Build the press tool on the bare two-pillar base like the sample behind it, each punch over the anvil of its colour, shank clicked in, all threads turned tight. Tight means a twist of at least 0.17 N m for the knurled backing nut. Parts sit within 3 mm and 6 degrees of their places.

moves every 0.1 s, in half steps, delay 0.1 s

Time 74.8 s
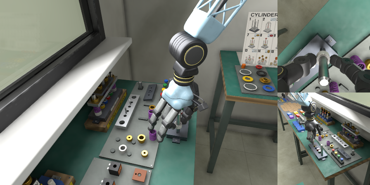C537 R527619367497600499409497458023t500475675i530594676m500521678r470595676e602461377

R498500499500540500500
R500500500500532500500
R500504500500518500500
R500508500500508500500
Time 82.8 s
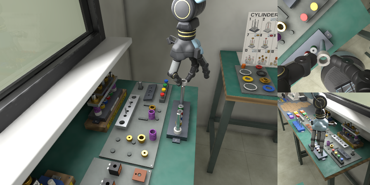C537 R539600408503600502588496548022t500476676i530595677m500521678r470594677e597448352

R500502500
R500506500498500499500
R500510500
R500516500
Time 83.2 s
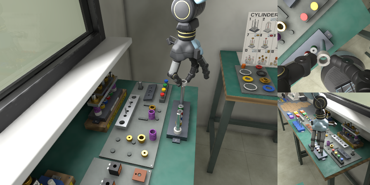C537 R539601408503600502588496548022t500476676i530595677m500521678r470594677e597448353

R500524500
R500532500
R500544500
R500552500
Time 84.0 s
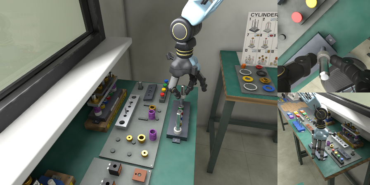C537 R539618408504600501587496548022t500476676i530595677m500521678r470594677e590458357

R500536500
R500526500
R501516498
R501510498
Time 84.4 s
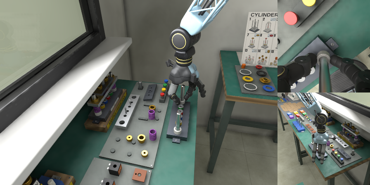C537 R539626408503600502588496548022t500476676i530595677m500521678r470594677e587463359

hold
hold
hold
R500498500t500505499m500494498
R500496500t500499500m500499500
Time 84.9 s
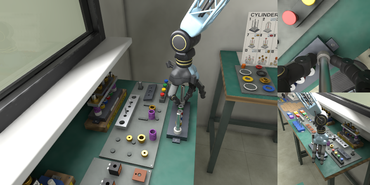C537 R539626408503600502588496548022t500476676i530595677m500521678r470594677e586464359

R500492500m500501500
R501486498m500499500
R505468487500504500500m500500499
R507454470500506500500t500500499e521458477
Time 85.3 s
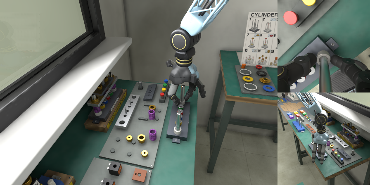C537 R539625408503600502588496548026t500474676i530595677m500523678r470594677e587463359

R500450445t500496500i500507497m500504500r500507497e520454463
R490458426500498500500i500517491m500505500r500517491e511460451
R471470411500490500500i500521487r500518489e496470441
R457478404500484500500i500518487m500502500r500515490
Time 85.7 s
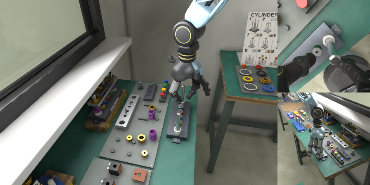C537 R539616398503600502589497546030t500472676i530603673m500525678r470602673e590455352

R442488402498476499500i500511491r500514490
R432498404498470499500i500508493r500511491
R422504414500462500500i500506495r500507494
R417508427500456500500
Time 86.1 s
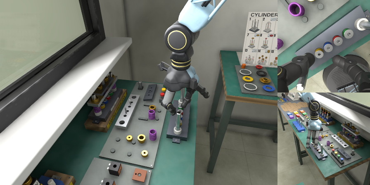C537 R528613379503600502580497559033t500471676i530621660m500527678r470621660e587453341

R416510441500454500500r500502498
R420512454499454502500
R430512469499458502500
R444512481499466502500
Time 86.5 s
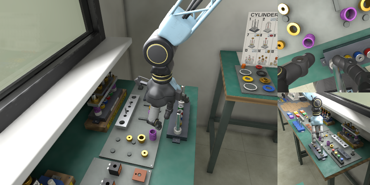C537 R511615366502600503558496581033t500471676i530625657m500527678r470624657e580459335

R468512492499480502500
R489510496
hold
hold
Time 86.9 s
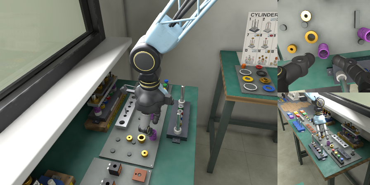C537 R504618364501600503544497590033t500471676i530625657m500527678r470624657e577464336

hold
R502508501
R502518501501500498500e494512506
R503528499
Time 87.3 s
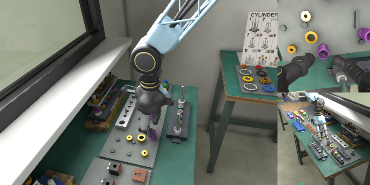C537 R504619364501600503544497590033t500471676i530625657m500527678r470624657e577464336

R503528499
R503524499
R500516500t500502500m500499500
R498510499t500505500m500496500
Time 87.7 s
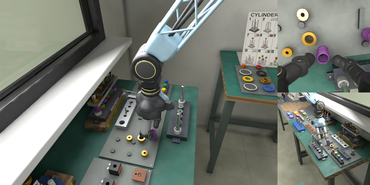C537 R504624364502600503544496590033t500471676i530625657m500527678r470624657e575467337

R500506500t500505500
Rt500505500m500496500
Rt500505500m500496500
R500500500t500501500m500499500
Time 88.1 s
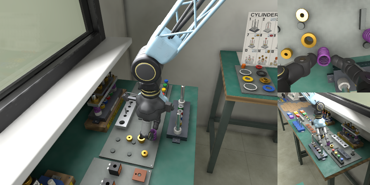C537 R504625364502600503544496590024t500476676i530625657m500523678r470624657e574468337

Rt500503499i500499501m500496499r500499501
Rt500505498i500494505m500491497r500495504
R500496500t500508497i500493506m500487496r500493506
R500490500i500492506m500488496r500492506
R504472500t500508497i500492506m500488496r500492506
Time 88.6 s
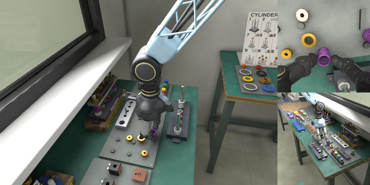C537 R504625364502600503544496590022t500477676i530619661m500522678r470619661e575468337

R512452502500502500500i500492506r500492506
R521430503500504500500i500492505r500492505
R531418506500504500500i500492505r500492505
R540412506500506500500i500492505r500492505
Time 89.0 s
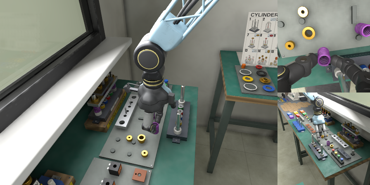C537 R507614364502600503546496589021t500477675i530609669m500522678r470609668e579462336

R548412508500506500500i500492505r500492504
R553422508500506500500i500492504r500492504
R557436508498506499500i500493503r500493504
R561458508499506497500i500494503r500495503
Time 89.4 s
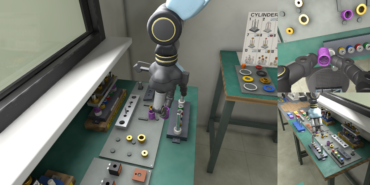C537 R517598366501600503549497587021t500477675i530599674m500522678r470600673e590447334

R561480510
R546498507501502498500e525482509
R522506505e510494510
Re500502504
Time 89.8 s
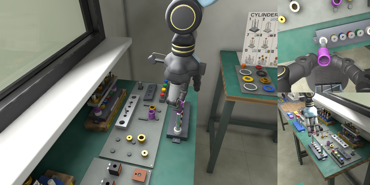C537 R527594367501600503552496586021t500477675i530595676m500522678r470596676e598440334

R498502499
hold
hold
hold
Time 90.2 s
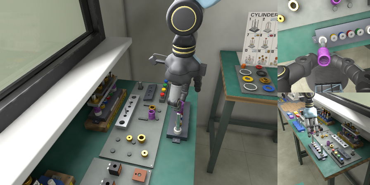C537 R527595367502600503552496586021t500477675i530595677m500522678r470596676e598440335

R500502500
R499504502
R499508502
R500514500
R500520500
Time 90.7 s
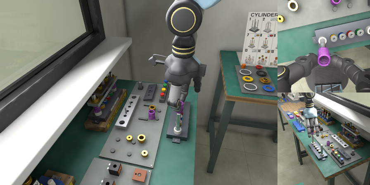C537 R527596367502600503552496586021t500477675i530595677m500522678r470596676e597440335

R500528500
R500536500
R503546499
R500552500
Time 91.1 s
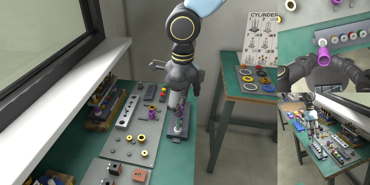C537 R527601367502600503552496586021t500477675i530595677m500522678r470596676e594443336

R500556500
R500550500
R503542499
R500530500
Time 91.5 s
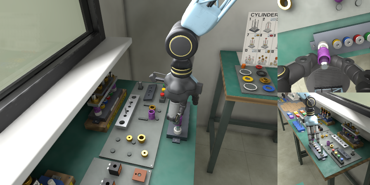C537 R527612367502600503551496586021t500477675i530595677m500522678r470596676e589449337

R500522500
R500514500
R503508499
R500504500
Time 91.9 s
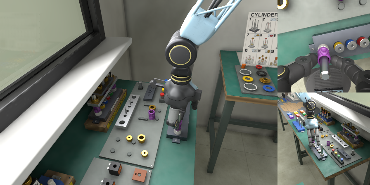C537 R527617367502600503552496586021t500477675i530595677m500522678r470596676e586453338

hold
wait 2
R500498500t500504499m500493498
R500496500t500499500m500499500
R500490500m500501500
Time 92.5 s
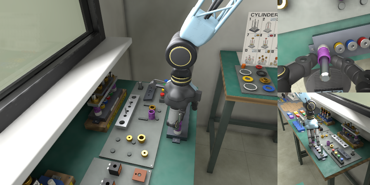C537 R527617367502600503552496586022t500477676i530595677m500522678r470596676e586453338

R496488503500502500500
R478490515500510500500t500499500m500501500
R455494532498520499500m500501500
R437498552498532499500t500496500i500502499m500504500r500502499
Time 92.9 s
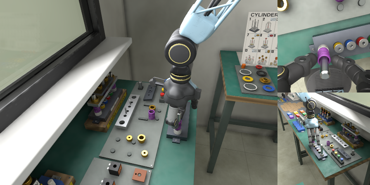C537 R526615368502600503554496584025t500475676i530595677m500524678r470596676e586453338

R432500563500540500500t500496500i500515492m500503500r500514492e471546520
R433504568502544501500t500496500i500519489r500517491
R438506571501546503500i500518489r500516490
R448508567501542503500i500515489r500514490
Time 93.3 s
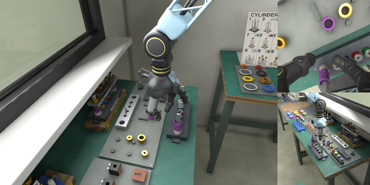C537 R513615380503600502573496568032t500472676i530607670m500527678r470607670e580461341

R460508556499534502500i500511491r500511491
R478508531500520500500i500507494r500508493
R493508512i500504496r500505496
hold
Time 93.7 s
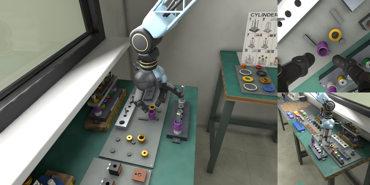C537 R505617391504600501587496549033t500471676i530622659m500527678r470622659e576471345

hold
hold
R500510500i500501500
R500518500502500501500
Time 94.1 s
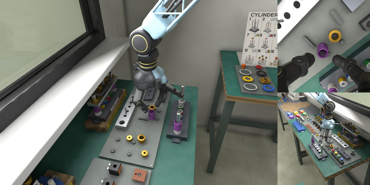C537 R505618391503600501588496548033t500471676i530624657m500527678r470625657e575471345

R500528500
R500528500
R502524501
R499516502t500502500m500498500
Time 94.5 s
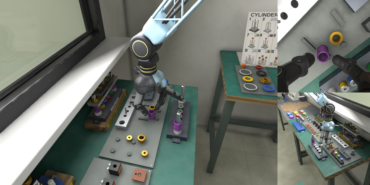C537 R505622391503600502588496548033t500471676i530625657m500527678r470625657e574474345

R500510500t500505500m500495500
R500506500t500505500m500495500
Rt500505500m500495500
Rt500505500m500495500
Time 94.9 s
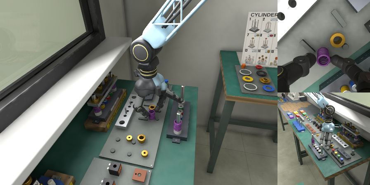C537 R504625391503600502588496548026t500474676i530625657m500523678r470625657e573475345

Rt500501499m500497499
Rt500504498i500498502m500493497r500498502
Rt500507497i500494505m500488495r500494505
R500496500t500508497i500491508m500488495r500492507
R500490500i500492506m500488496r500492506
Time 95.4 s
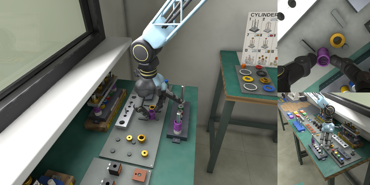C537 R505625391503600502588496548022t500476676i530621661m500521678r470621660e573475345

R505476503500504500500i500492506r500492506
R514458508500508500500t500508498i500492506r500492506
R523438517499510502500i500492505r500492505
R535426524500512500500i500492505r500492505
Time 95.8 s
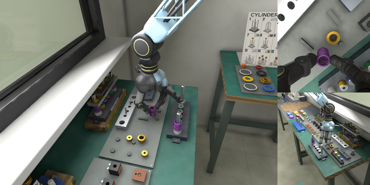C537 R506619392503600502589497545021t500476675i530611668m500521678r470611668e575472345

R548424533500514500500
R559426534500516500500i500494503r500494504
R568430539498520499500e551438512
R575436538498522499500i500495502r500496502e552442510
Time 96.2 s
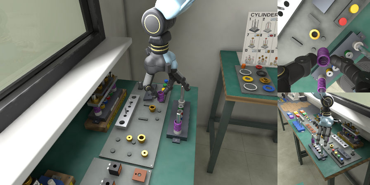C537 R516604398502600502593498536021t500476676i530602673m500521678r470603673e583460345

R577448538499522497500i500495502r500500499e548448508
R576460532501520498500i500495502r500500499
R571474529501518498500i500496502r500498501
R563490523498516499500r500495502
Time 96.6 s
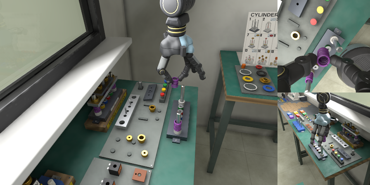C537 R531594405502600501598497521021t500476676i530596675m500521678r470601673e593449346

R544502515498512499500
R521508507
R505506503r500498501
hold
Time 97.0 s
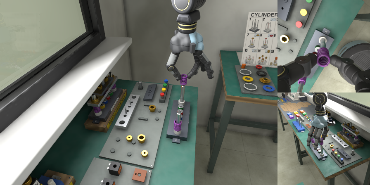C537 R539595408503600500599497515021t500476676i530595676m500521678r470596676e596446348

hold
hold
R500502500501500498500
R500506500
R500510500
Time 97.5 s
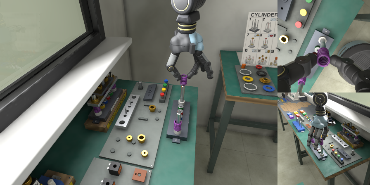C537 R539595408503600501599497515021t500476676i530595676m500521678r470595676e596446348

R500514500
R500518500
R500526500
R500536500
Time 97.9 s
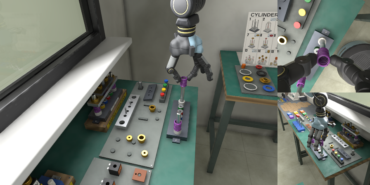C537 R539598408504600501599496515021t500476676i530595676m500521678r470595676e595448348

R500546500
R500552500
R500554500
R502550501
